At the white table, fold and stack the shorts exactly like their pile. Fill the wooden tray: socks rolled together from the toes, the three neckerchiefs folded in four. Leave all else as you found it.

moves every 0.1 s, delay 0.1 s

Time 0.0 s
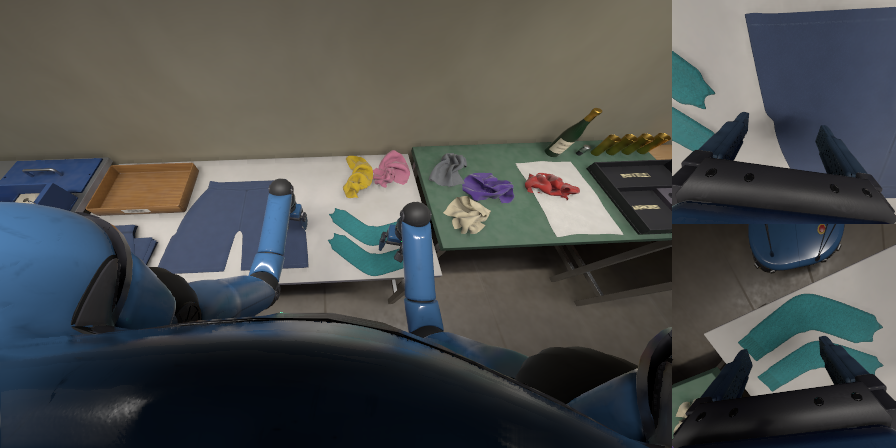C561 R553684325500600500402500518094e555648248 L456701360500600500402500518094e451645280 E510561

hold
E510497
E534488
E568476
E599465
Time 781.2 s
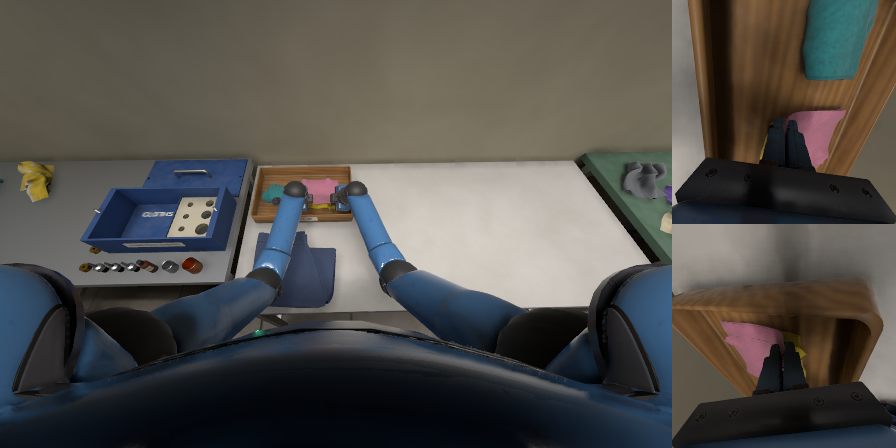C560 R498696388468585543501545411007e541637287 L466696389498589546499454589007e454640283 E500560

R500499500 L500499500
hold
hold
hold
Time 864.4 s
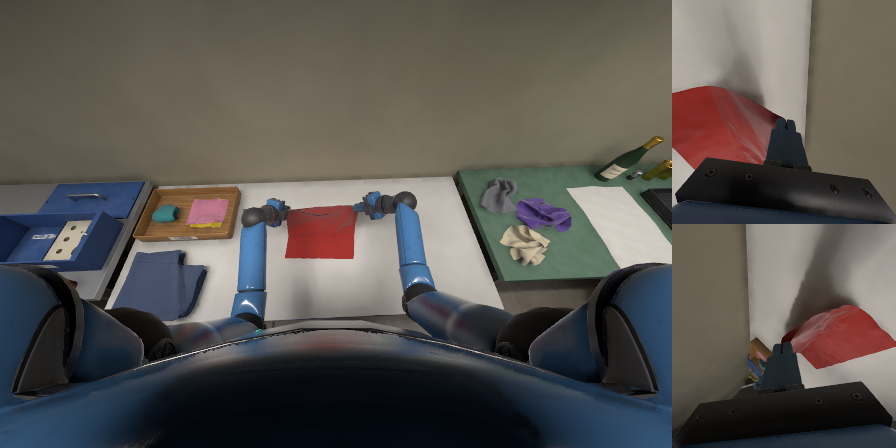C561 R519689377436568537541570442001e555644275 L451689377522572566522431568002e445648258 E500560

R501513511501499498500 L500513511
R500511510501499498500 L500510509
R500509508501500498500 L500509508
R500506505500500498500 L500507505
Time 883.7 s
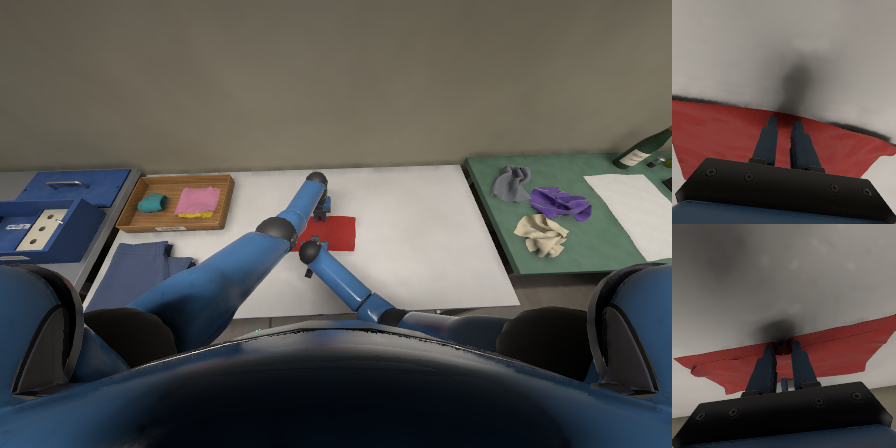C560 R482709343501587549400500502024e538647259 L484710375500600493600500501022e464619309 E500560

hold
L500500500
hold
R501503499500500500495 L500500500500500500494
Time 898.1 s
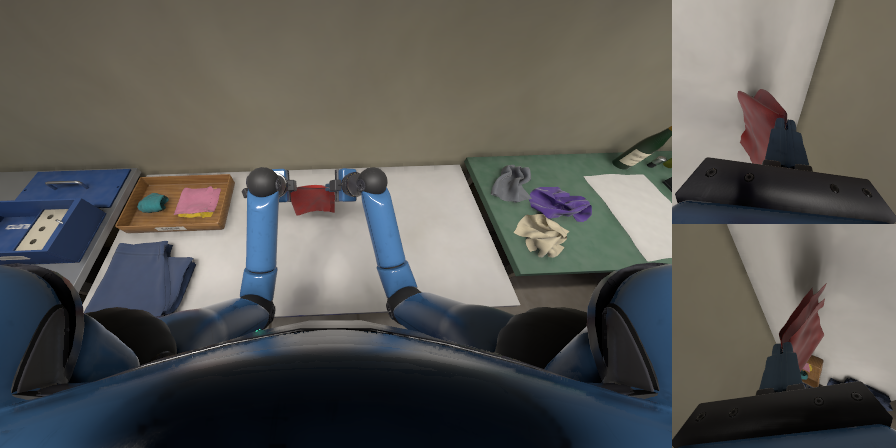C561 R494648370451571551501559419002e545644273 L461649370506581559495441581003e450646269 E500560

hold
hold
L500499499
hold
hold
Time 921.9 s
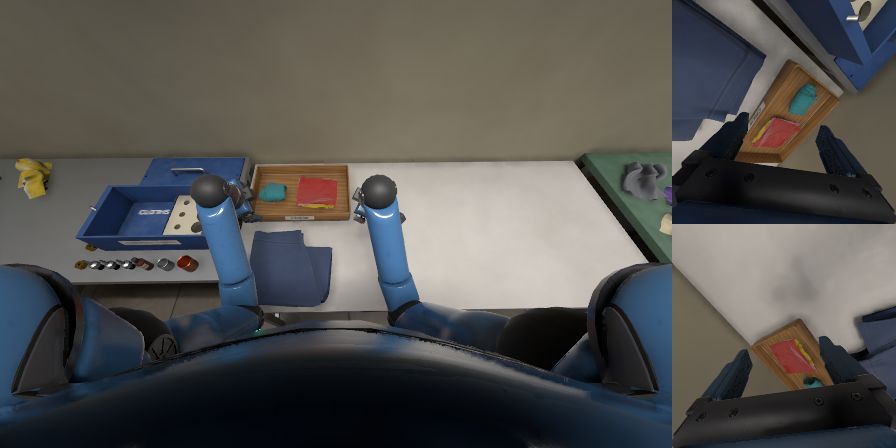C561 R524645350501588547457543421094e545646266 L433646351501588547458458580094e443647264 E500560

hold
hold
hold
hold
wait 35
done
